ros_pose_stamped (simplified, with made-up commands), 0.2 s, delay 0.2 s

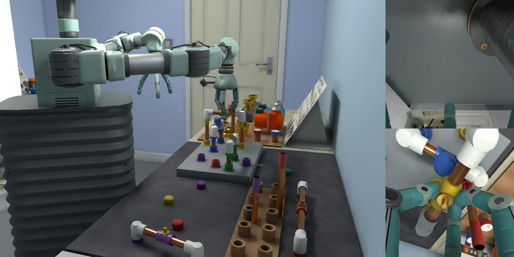R 577 35 170, -2 -4 -100, 51 86 -4, 13, tips 0 -22 145, 6 10 141, -4 10 141. L 335 303 216, 0 0 -100, 0 -100 0, 142, tips 0 82 147, 71 -41 147, -71 -41 147. Base. Camera 181 -1216 441, 20 95 -25, 98 -21 0
right_pose: {position: {x: 0.5767, y: 0.0353, z: 0.1701}, orientation: {x: -0.264, y: -0.964, z: 0.020, w: 0.002}}
right_gripper: {position: 0.0132}
right_thumb: {thumb_x: 0.0000, thumb_y: -0.0217, thumb_z: 0.1453}
right_index: {index_x: 0.0061, index_y: 0.0096, index_z: 0.1412}
right_middle: {middle_x: -0.0043, middle_y: 0.0098, middle_z: 0.1408}
left_pose: {position: {x: 0.3348, y: 0.3031, z: 0.2156}, orientation: {x: -1.000, y: 0.000, z: 0.001, w: 0.000}}
left_gripper: {position: 0.1421}
left_thumb: {thumb_x: 0.0000, thumb_y: 0.0820, thumb_z: 0.1466}
left_index: {index_x: 0.0711, index_y: -0.0410, index_z: 0.1465}
left_middle: {middle_x: -0.0711, middle_y: -0.0410, middle_z: 0.1465}
base: {forward: 0.0000, left: 0.0000, turn_left: 0.000}

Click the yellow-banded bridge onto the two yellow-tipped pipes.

right_pose: {position: {x: 0.5765, y: 0.0364, z: 0.1736}, orientation: {x: -0.263, y: -0.965, z: 0.017, w: 0.001}}
right_gripper: {position: 0.0096}
right_thumb: {thumb_x: 0.0000, thumb_y: 0.0009, thumb_z: 0.1335}
right_index: {index_x: -0.0106, index_y: -0.0045, index_z: 0.1269}
right_middle: {middle_x: 0.0114, middle_y: -0.0054, middle_z: 0.1262}
left_pose: {position: {x: 0.3344, y: 0.3031, z: 0.2161}, orientation: {x: -1.000, y: 0.000, z: 0.001, w: 0.001}}
base: {forward: 0.0001, left: 0.0001, turn_left: 0.000}
